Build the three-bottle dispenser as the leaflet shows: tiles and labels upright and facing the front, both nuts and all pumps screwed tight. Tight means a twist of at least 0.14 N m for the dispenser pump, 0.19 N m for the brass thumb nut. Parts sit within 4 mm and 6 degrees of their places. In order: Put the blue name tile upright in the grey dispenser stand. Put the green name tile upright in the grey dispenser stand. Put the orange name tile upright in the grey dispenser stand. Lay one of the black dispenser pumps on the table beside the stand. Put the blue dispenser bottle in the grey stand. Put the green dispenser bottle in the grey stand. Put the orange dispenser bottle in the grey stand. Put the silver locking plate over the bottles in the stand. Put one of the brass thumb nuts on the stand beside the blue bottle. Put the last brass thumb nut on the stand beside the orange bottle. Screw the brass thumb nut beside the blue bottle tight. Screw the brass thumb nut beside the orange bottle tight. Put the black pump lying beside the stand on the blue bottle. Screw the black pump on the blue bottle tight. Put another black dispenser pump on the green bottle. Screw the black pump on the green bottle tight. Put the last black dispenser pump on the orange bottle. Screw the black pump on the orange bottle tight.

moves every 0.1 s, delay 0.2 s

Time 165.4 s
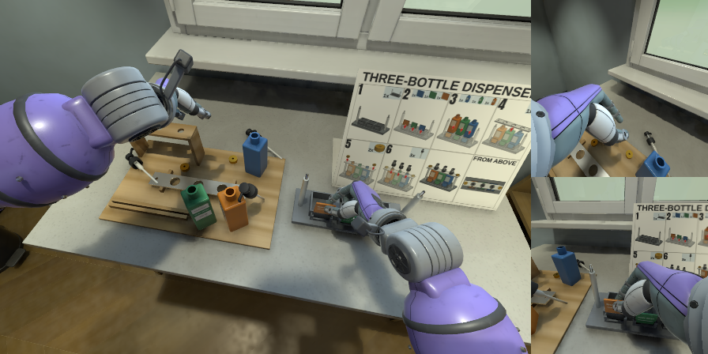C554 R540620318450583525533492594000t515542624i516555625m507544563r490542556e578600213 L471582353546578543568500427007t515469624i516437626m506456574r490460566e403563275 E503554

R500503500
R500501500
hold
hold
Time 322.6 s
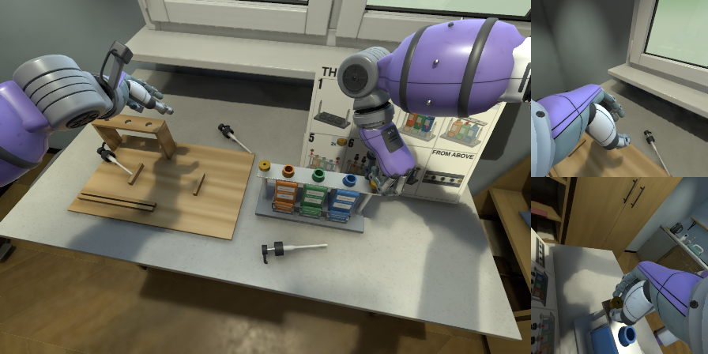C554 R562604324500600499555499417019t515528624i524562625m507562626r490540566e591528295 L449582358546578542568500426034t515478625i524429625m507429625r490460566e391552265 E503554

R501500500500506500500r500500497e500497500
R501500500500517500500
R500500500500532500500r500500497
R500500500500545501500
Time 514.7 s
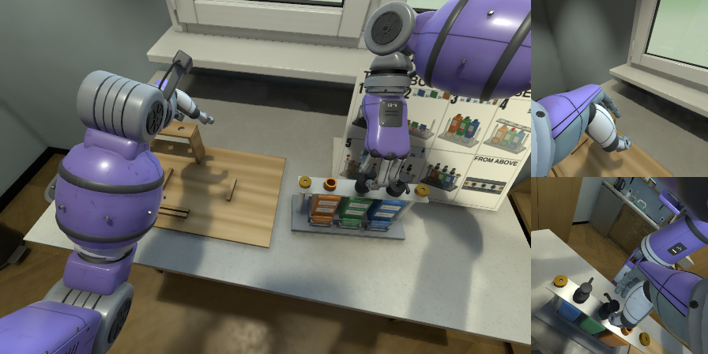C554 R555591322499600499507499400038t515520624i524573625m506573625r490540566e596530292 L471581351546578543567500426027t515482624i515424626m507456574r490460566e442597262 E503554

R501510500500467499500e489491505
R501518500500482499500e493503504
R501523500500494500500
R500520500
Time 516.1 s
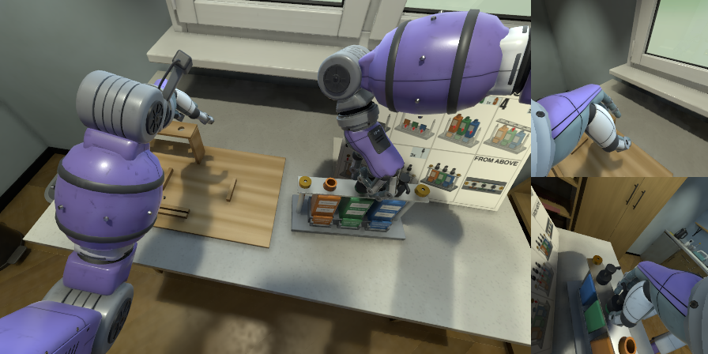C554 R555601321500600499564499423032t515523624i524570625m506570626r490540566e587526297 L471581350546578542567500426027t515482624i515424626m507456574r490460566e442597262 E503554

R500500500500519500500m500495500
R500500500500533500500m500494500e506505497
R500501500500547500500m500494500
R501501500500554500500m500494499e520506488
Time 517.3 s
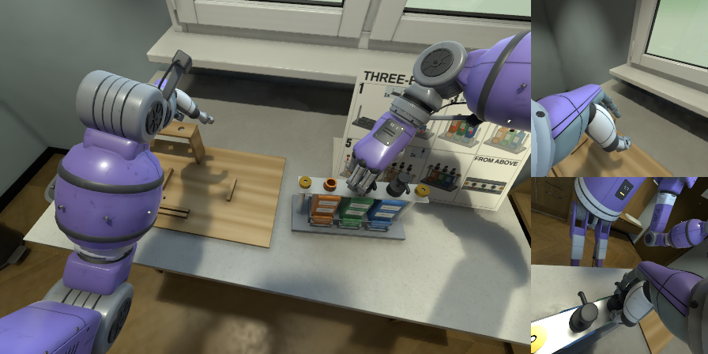C554 R555602322500600500415500447024t514525624i523566624m506564626r490540562e610530280 L471581350547578542567500426027t515482624i515424626m507456574r490460566e442597262 E503554

R502500498501547501500
R501500498500541501500m500488495r500501498e512489478
R501500497500538500500
R500500496500533500500e506496487
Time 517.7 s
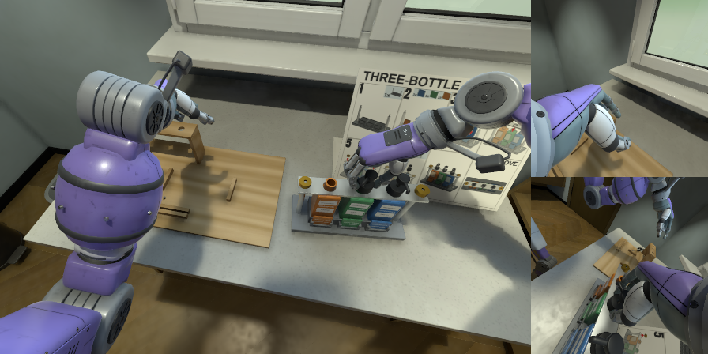C554 R555602322500600501402500520024t515526624i523566625m506563626r490540558e621527265 L471581350547578542567500426027t515482624i515424626m507456574r490460566e442597262 E503554

R499500496500531500500t501512497i499496499r500501499e507508486
R499500496500531500500
R499501497500533500500
R499501497500535500500i500496499m500488496r499501499
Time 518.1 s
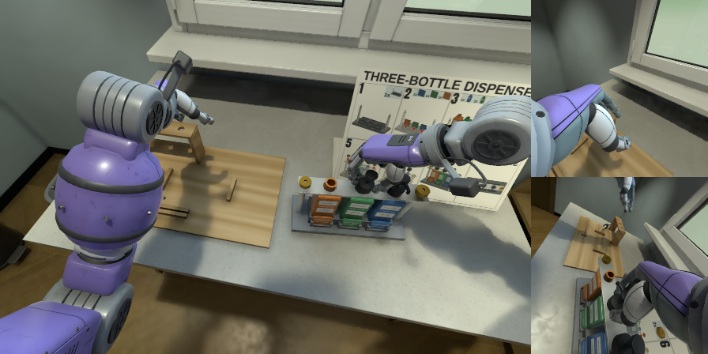C554 R555602322500600500425500566024t515526624i523566625m506564626r490541557e624525259 L471581350546578542567500426027t515482624i515424626m507456574r490460566e442597262 E503554

R499500497501538499500
R498500497501546499500e490511521
R498500498500552500500m500487494r500501500
R498500499500555500500
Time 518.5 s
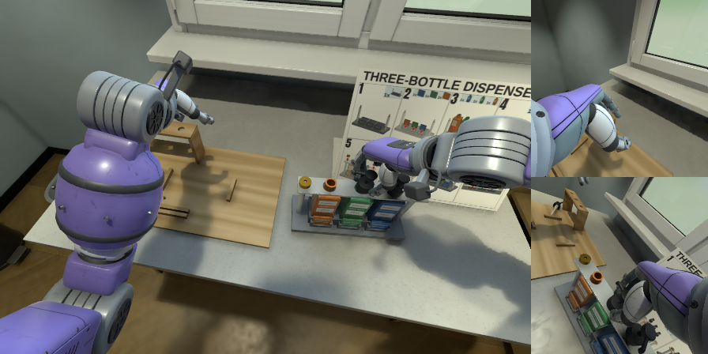C554 R556602322500600501468499595024t515526624i523567625m506564627r489542556e624530259 L471581350546578542567500426027t515482624i515424626m507456574r490460566e442597262 E503554

R498500499500557499500e465513548
R498500499500556499500
R498500499500555498500t499512497e460511540
R499500499500547498500e465499533
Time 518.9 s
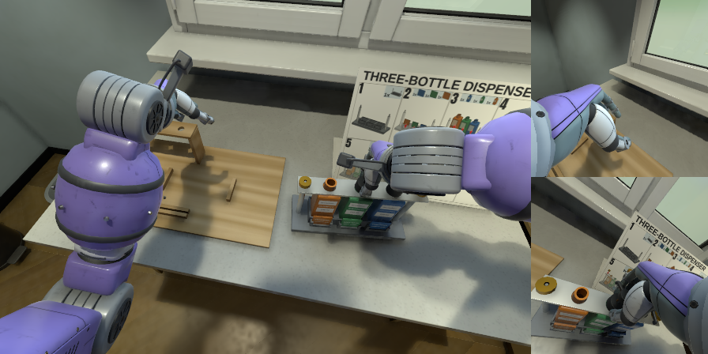C554 R555602322500600500545500589024t516526624i524566625m507563626r489543556e614535275 L471581350546578542568500426027t515482624i515424626m507456574r490460566e442597262 E503554

R499499500500536499500e472488525
R499499500500522499500
hold
hold
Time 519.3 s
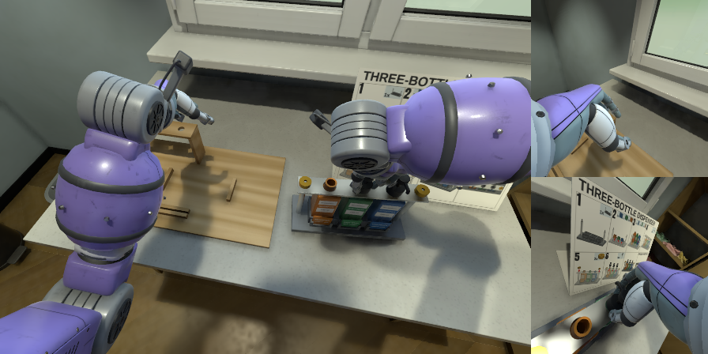C554 R555602321501600500592499540024t515525624i523566624m507563625r489543556e600536288 L471581350546578542568500426027t515482624i515424626m507456574r490460566e442597262 E503554

hold
R500500500500499500500t500511498i500498500m499491497
R500500500500498500500t500504499i500499500m500496499
R500499500500497500500t500499500i500501500m500501500
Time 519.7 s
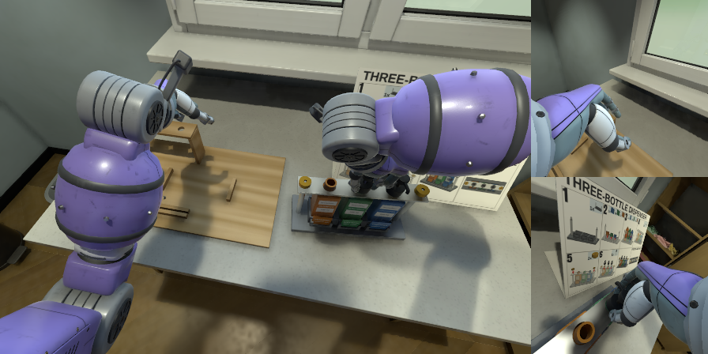C554 R555602321501600500594499534024t515525624i523566624m507563626r489543556e598535290 L471581350546578542567500426027t515482624i515424626m507456574r490460566e442597262 E503554

R500497500t500499500i500501500e501494500
R500489501500501501500t500499500i500502500m500502500e501485501
R500480502499501501500t500498500i500503500m500502500e499478502
R500476502499490501500t500496500i500505500m500506500r500499501e507477496
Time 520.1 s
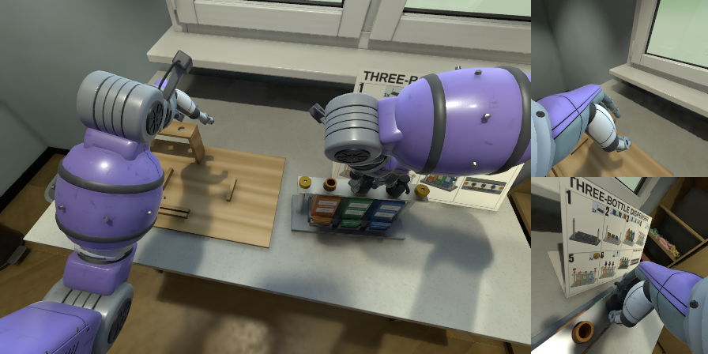C554 R555601322501600500593499536028t515523624i524567625m507564626r489543556e599534290 L471581350546578542567500426027t515482624i515424626m507456574r490460566e442597262 E503554

R500479500500475501500t500497500m500508499r500498505e517480487
R500484500500459500500t500499500r501497506e525483478
R500491500500449500500r501498506e534491467
R500497500500444501500m499501500r500499505
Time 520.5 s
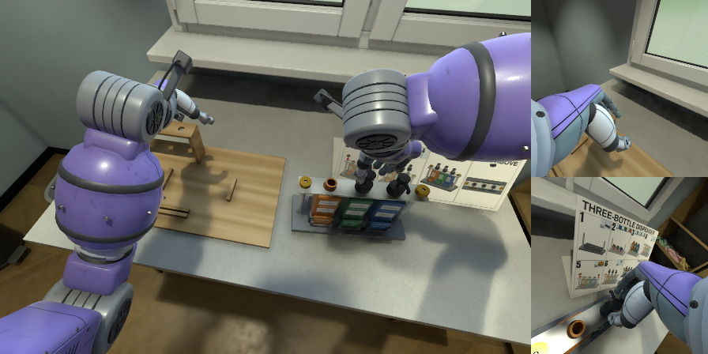C554 R555592322500600500582500557037t515520624i524572625m507571625r490542559e602525287 L471581350546578542567500426027t515482624i515424626m507456574r490460566e442597262 E503554

R501500499500442501500
R500499500500443501500r500500502
R500500500500444501500r500500501e525499456
R500500500500451501500
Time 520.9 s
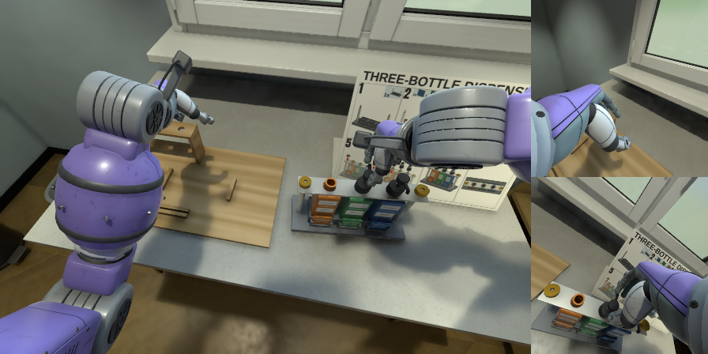C554 R555590322501600499514501599038t515520624i524573625m506573625r490540565e617523271 L471581350547578542567500426027t515482624i515424626m507456574r490460566e442597262 E503554

R501500500501456501500
R501500501500461501500
R501500501500463501500e500493499
R501500501500464501500
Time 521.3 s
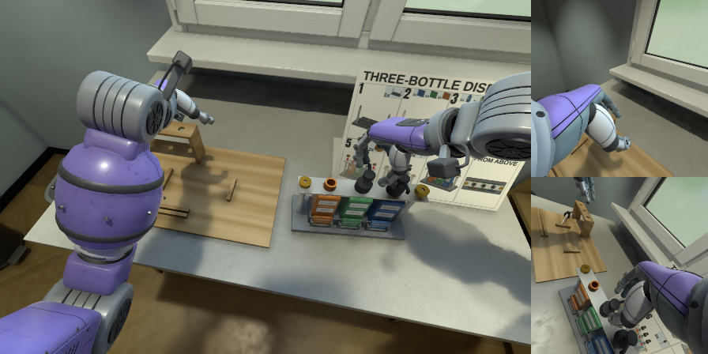C554 R555591322501600500447501585038t515520624i524573625m506573625r490540566e625523258 L471581350546578542567500426027t515482624i515424626m507456574r490460566e442597262 E503554

R500500502500464501500e497506508
R500500501500461501500e495517513
R500501500500457501500
R500500500500452501500
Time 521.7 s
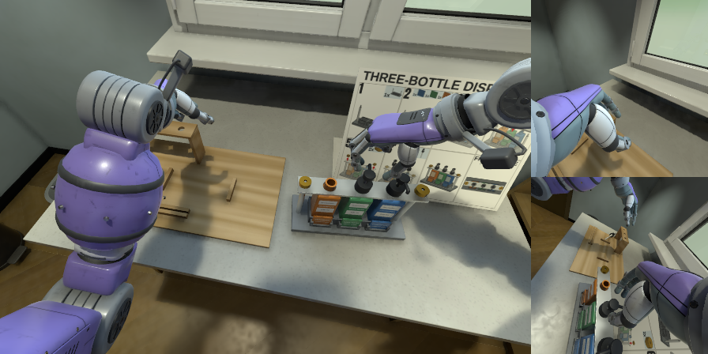C554 R555590322501600500411501546038t515520624i524573625m506573625r490540566e624522259 L471581350546578542567500426027t515482624i515424626m507456574r490460566e442597263 E503554

R499499500500447500500
R499500500500444500500
R499501500500442500500
R500501500500443499500e464500541
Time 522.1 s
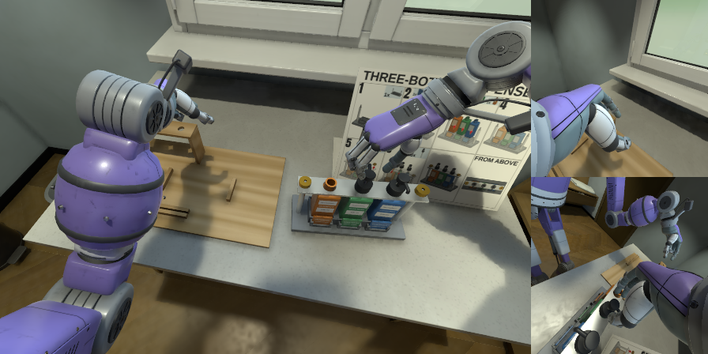C554 R555590322500600500403500476038t515520624i524573625m506573625r490540566e619527269 L471581350546578542568500426027t515482624i515424626m507456574r490460566e442597263 E503554

R500500500500443499500e462493538
R500500501500443499500
R500501501500442498500e466495526
R501501500501442498500
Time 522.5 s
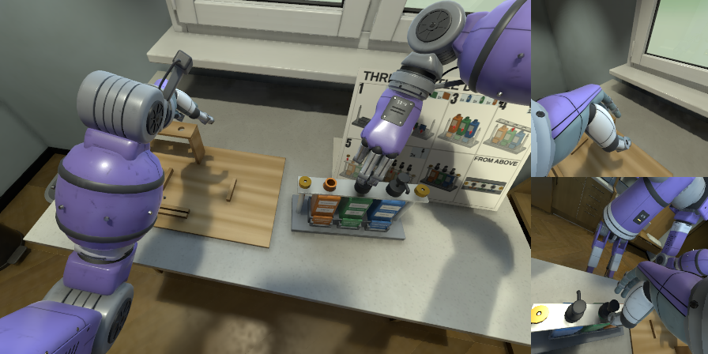C554 R555590322498600500452499412038t515520624i524573625m506573625r490540566e605528285 L471581350546578542568500426027t515482624i515424626m507456574r490460566e442597263 E503554

R501499500501443498500e476489515
R501502500501447498500e479483512
R501507501501457499500
R501514501500471499500
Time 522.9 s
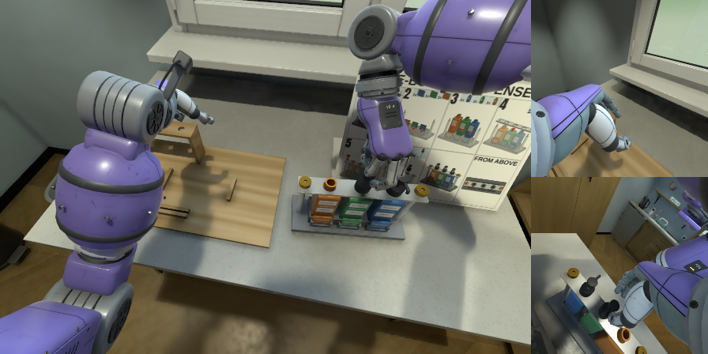C554 R555591322499600500533500406038t515520624i524573625m506573625r490540566e593526294 L471581351546578542567500426027t515482624i515424626m507456574r490460566e442597262 E503554

R501520500500486499500e495505503
R500521500
R500517500
R500511500
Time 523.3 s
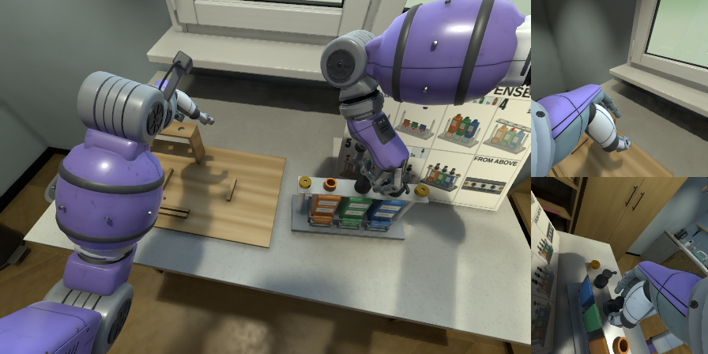C554 R555597322500600499564500423038t515520624i524573625m506573625r490540566e588524296 L471581350546578542567500426027t515482624i515424626m507456574r490460566e442597262 E503554

hold
hold
hold
Rt500505500i500497500m500495500
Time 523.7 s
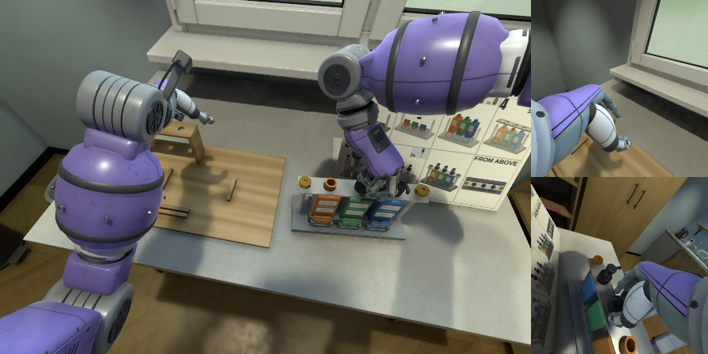C554 R555601322500600500564500423038t515520624i524573625m506573625r490540566e588527297 L471581350546578542567500426027t515482624i515424626m507456574r490460566e442597262 E503554

hold
Ri500497500m500495500
Rt500504500i500497500m500495500
Rt500499500i500497500m500495500
Ri500497501m501500500
R500500500500506500500i500497501m500501500
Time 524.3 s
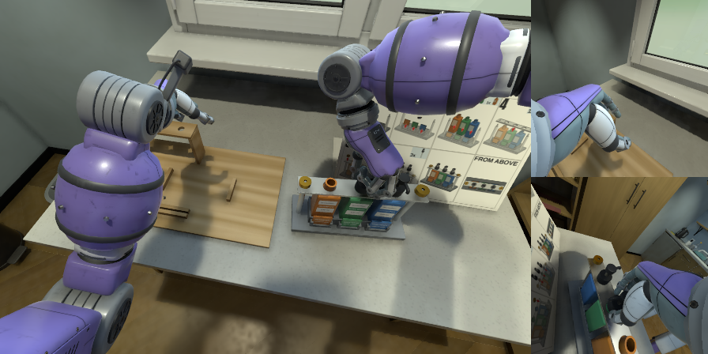C554 R555601322500600500564500423028t516525625i524568625m506567626r490540566e588527297 L471581350546578542567500426027t515482624i515424626m507456574r490460566e442597262 E503554

R500500500500518500500i500496500
R500501500500532500500i500494500
R500501501500545500500t500504499i500497499m500498499e511506494
R500501500500553500500t500510498i499496498m500495498r500500498
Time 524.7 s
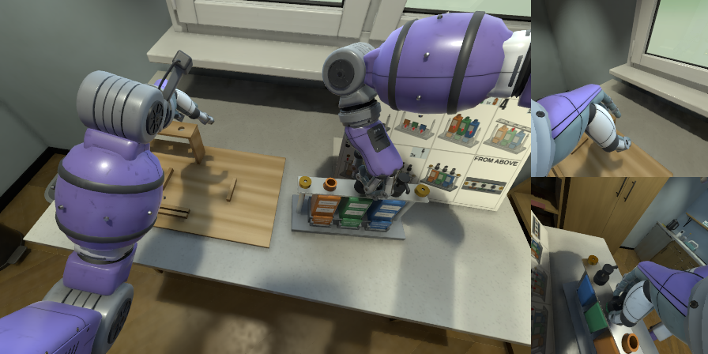C554 R555601322500600500549500413028t515523624i524565626m506568626r490540566e588528296 L471581350546578542567500426027t515482624i515424626m507456574r490460566e442597262 E503554

R500500500500556500500t501515497i498494498m500492498r500500497e524504485
R500499500500558501500t501513497r500500497
R500499500500556501500t501513497i499493498m500492497r500500497e533501475
R500500500500556500500i499492497r500500497
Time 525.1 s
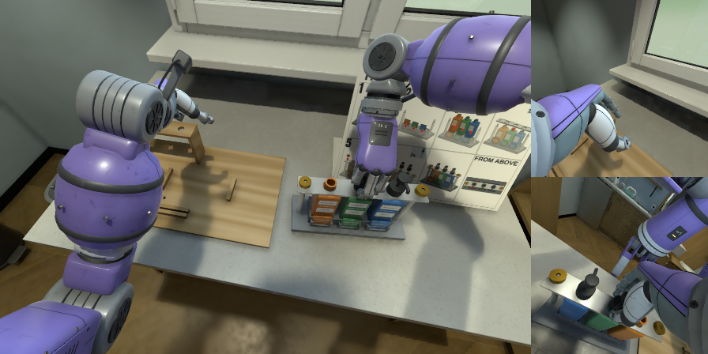C554 R555601322501600500474500403024t515526624i524564625m506567626r490540563e595530292 L471581350546578542567500426027t515482624i515424626m507456574r490460566e442597262 E503554

R500500501500556500500t501513497m500491496
R500499501501557500500r500501497e535496462
R501499500501556501500
R501499500501554501500e527491462
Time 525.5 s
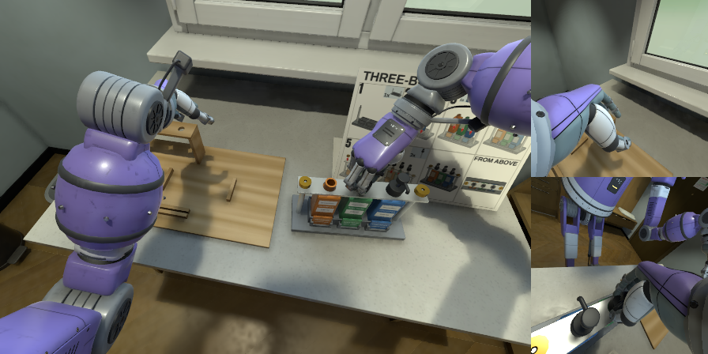C554 R555602322501600499411500454024t515526624i524563625m506567625r490540560e610531280 L471581350546578542567500426027t515482624i515424626m507456574r490460566e442597262 E503554

R501499500501547500500m499492497r500501498
R501500500501541500500e511486480
R501500500501538500500
R501499500501533500500r500501499e507495486
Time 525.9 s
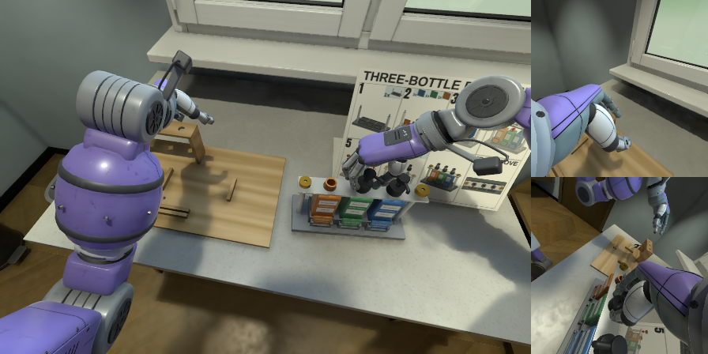C554 R555602322501600499404501527024t515526624i524564625m506567625r490542557e621528266 L471581350547578542567500426027t515482624i515424626m507456574r490460566e443597262 E503554

R500499500500531500500e507506487
R501500500500531500500
R501500500501534499500
R501500500501536499500
